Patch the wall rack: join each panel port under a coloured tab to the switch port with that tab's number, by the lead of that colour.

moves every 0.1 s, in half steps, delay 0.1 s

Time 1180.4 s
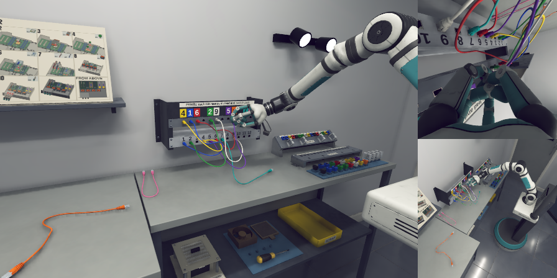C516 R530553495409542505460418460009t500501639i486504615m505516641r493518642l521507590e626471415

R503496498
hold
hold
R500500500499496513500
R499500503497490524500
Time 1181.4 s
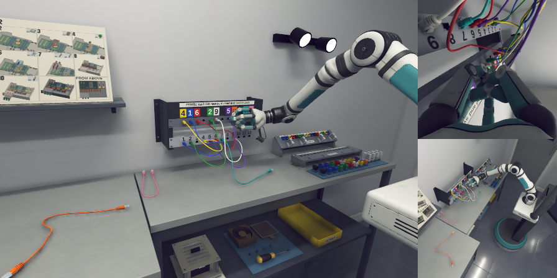C516 R529553496402518495485409461009t500501639i486504615m505516641r493518642l521507590e625481424

hold
hold
hold
hold
hold
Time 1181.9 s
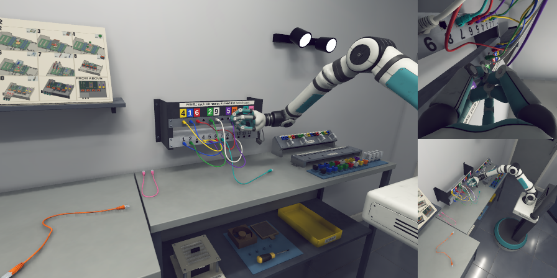C516 R529553496401509493494408461009t500502639i486504615m505516641r493518642l521507590e624484427

hold
hold
R504496499
hold
hold
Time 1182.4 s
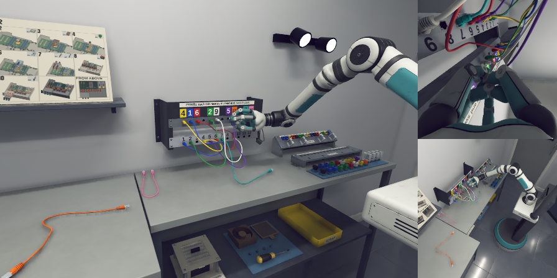C516 R529553496401510493494408461009t500501639i486504615m505516641r493518642l521507590e624484427

hold
R502498503501500497500
R503498508499502496500
R502496511499504496500
R502496511499504496500
R501496509
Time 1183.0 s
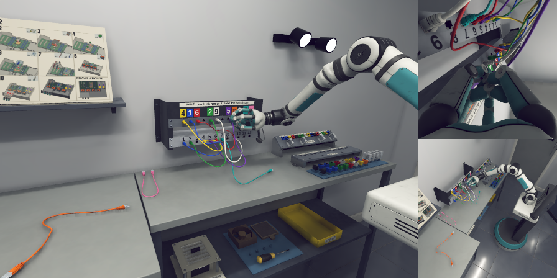C516 R529553498401513494491408461009t500501639i486504615m505516641r493518642l521507590e625484427

R500498507
R499498506
R501498504
R501498502
R501498502
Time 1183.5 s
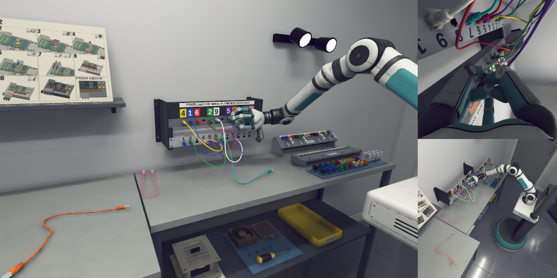C516 R528552500401513495490408461010t500502639i486504615m505516641r493519642l521507590e624485427

R499500503
R499500503500502500500
R498500501
R499500498
R497500499
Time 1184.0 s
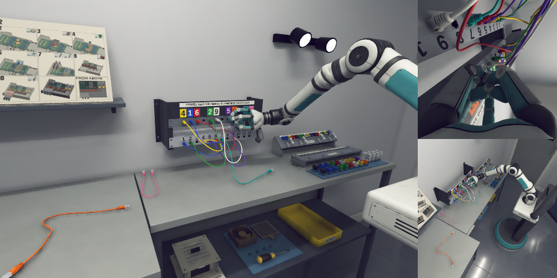C516 R527553500401513495489408461009t500501639i486504615m505516641r494519642l521507590e624485428

R497500499
R497498499
R497496499
R497496499500498500500
hold
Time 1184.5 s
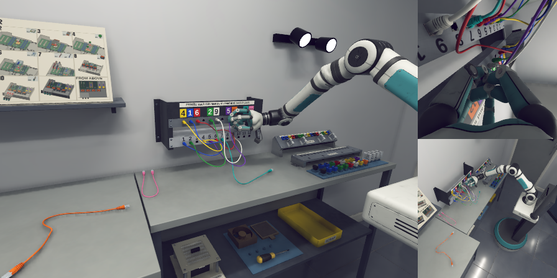C516 R526554500401514495489408461010t500502638i486504615m506516641r494519642l521507590e623486428

R501496502500496500500
R502496503500494500500
R502496503498494501500
R502496503498494501500
R505496504498496501500
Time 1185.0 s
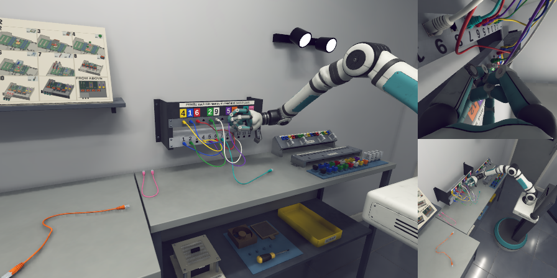C516 R526554500401513491491408461010t500502638i486504615m506515641r494519642l521507590e623488429

R505494504498498501500
R505492504498500504500
R506494506498500504500
R507494507498500504500
R507492507497500502500
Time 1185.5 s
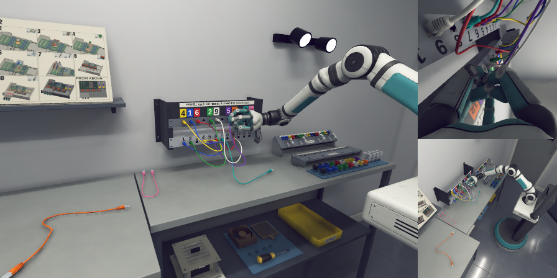C516 R527554500401512488493407463010t500502638i486504615m506515641r494519642l521507590e623489430

R506492508497500502500
R506492508498500504500
hold
hold
hold
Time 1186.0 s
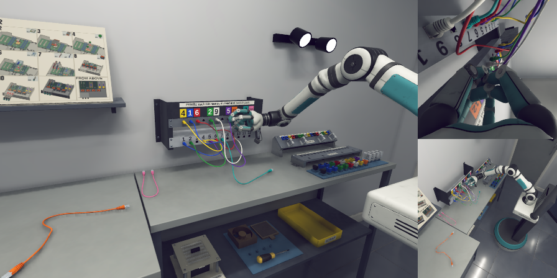C516 R527554500401510487495407464010t500503638i486504615m506515641r495520642l521507590e623491431

hold
hold
R505492504
R506494501
R506496498500500500500
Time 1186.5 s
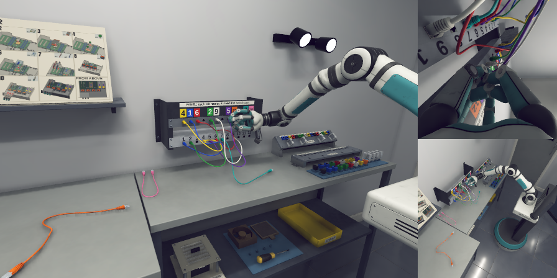C516 R527554500401510487495407464009t500502639i486504615m506515641r495519642l521507590e623491431

R505496497
R506496494
R504496492
R504496492502502499500
R506494494503504498500
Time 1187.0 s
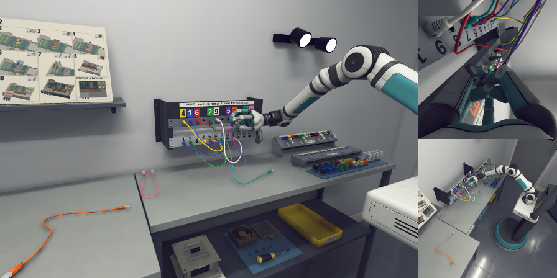C516 R528554500401510488495407464009t500502639i486504615m505514640r494518642l521507590e624489430

R507492496506506498500
R506490498509508496500
R503492498507506496500
R503494498
hold
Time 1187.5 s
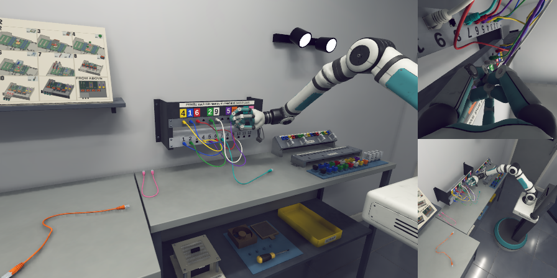C516 R528552499401514493490409460009t500502639i486504615m505514640r494518642l521507590e624485427

hold
hold
R515494480498500489500
R529490461496500476500
R538484453498502468500
R541488453497504463500
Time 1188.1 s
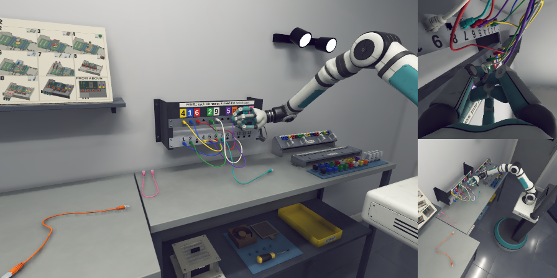C516 R531552495403522493483409461008t500502639i486504615m505514640r493518642l521507590e626479423

R543488454497512456500
R547486456500520450500
R548484457500526447500
R547484463500528447500
R544486468500526450500
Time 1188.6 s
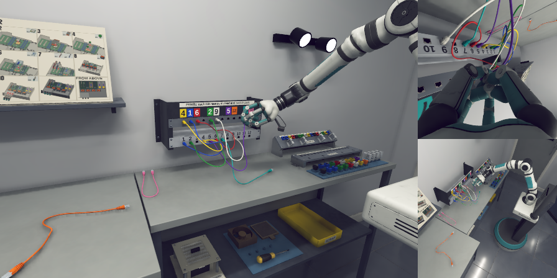C516 R543550484419559505443424468009t500503638i486504615m505514640r493518642l521507590e633461402

R539488471499524452500
R537490473496524455500
R539488471494524456500
R541490472492528457500
R543494474490536461500
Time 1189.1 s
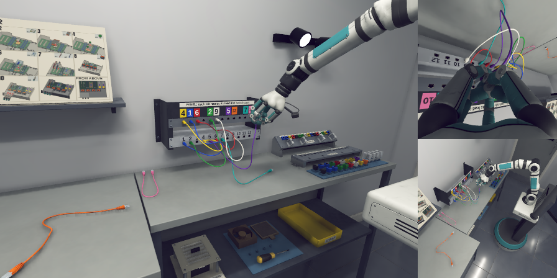C516 R555548476453587519412455486008t500502639i486504615m505514640r493518642l521507590e636454387

R543498474488544467500
R539504476485552481500
R535508481483558497500
R532512486486558507500
R530514487488558511500
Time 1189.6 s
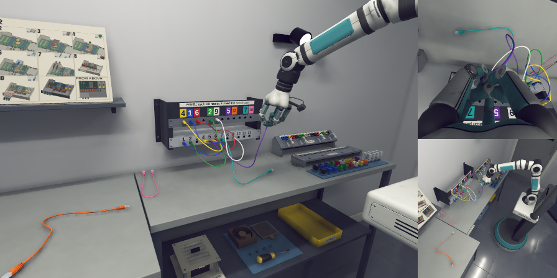C516 R566549470482596520407476529008t500502639i486504615m505514640r493518642l521507590e637452383

R527514486490560510500
R527512486490560510500
R527512486490558510500
R529512485489558512500
R527512486489558512500
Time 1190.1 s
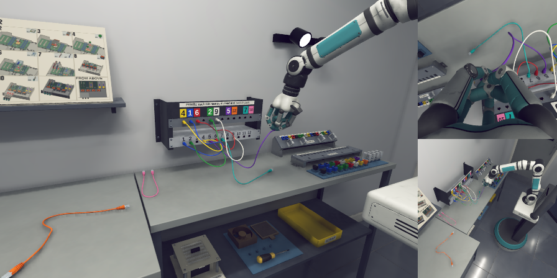C516 R572553467484597520439474575009t500503638i486504615m505514640r493518642l521507590e639451380

R527512486491560511500
R527512486490560510500
R525510488492552510500
R517506493496532508500
hold
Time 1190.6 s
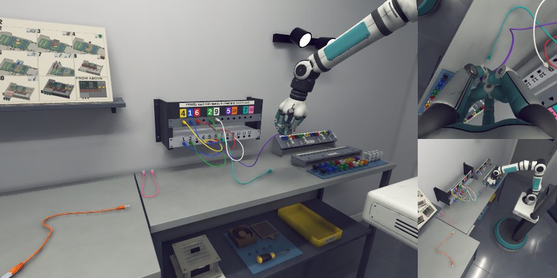C516 R579557464484597520488478597008t500502639i486504615m505514640r493518642l521507590e642450378

hold
hold
hold
hold
B500503500
B499510500
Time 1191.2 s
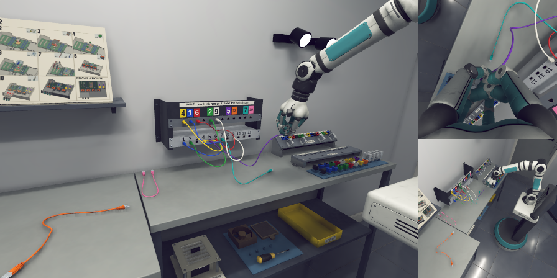C516 R579557464484597520493479598009t500503638i486504615m505514640r493518642l521507590e642450377

B499521500
B498532500
B498541500
B497548500
B497554500
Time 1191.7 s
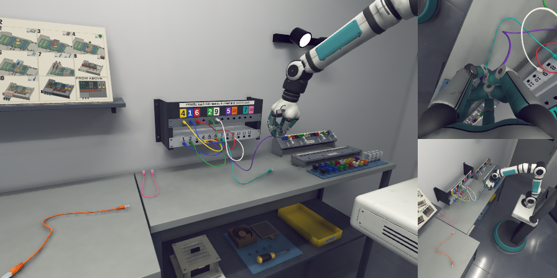C516 R569557458484597520493479598008t500502639i486504615m505514640r493518642l521507590e631450371

B496558500
B496560501
B496560501
B497558500
B497555500
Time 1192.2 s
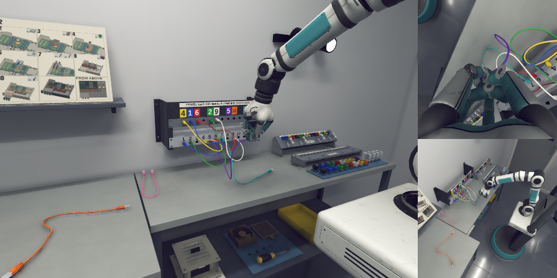C516 R538557441484597520493479598008t500502639i486504615m505514640r493518642l521507590e604450357

B497549500
B498542500
B498533500
B498524500
B499513500
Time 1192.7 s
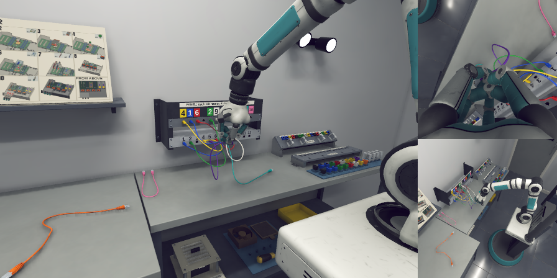C516 R518557431484597520493479598008t500502639i486504615m505514640r493518642l521507590e582450345

hold
hold
hold
hold
hold
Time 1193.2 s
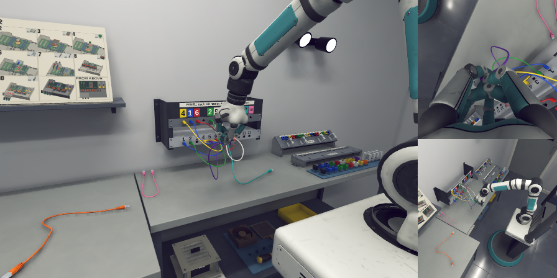C516 R517557430484597520493479598008t500502639i486504615m505514640r493518642l521507590e579450343

hold
hold
hold
R513510498495526503500
R525522498490552507500
R530528499490562510500
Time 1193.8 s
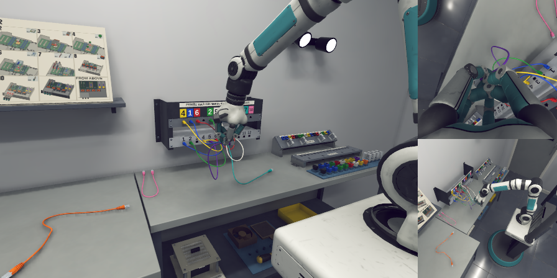C516 R517558430485597519500480598009t500503638i486504615m505514640r493518642l521507590e579450344

R530528499491562511500
R529528497491562511500
R528528498491562508500
R528528498491564508500
R528528498491564508500
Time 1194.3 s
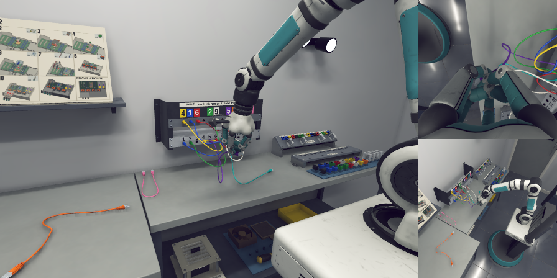C516 R524566429487597518555492583008t500502639i486504615m505514640r493518642l521507590e579451345

R524532496492562510500
R519538497492562510500
R511548495491564508500
R504554495490562510500
R498558494490562510500
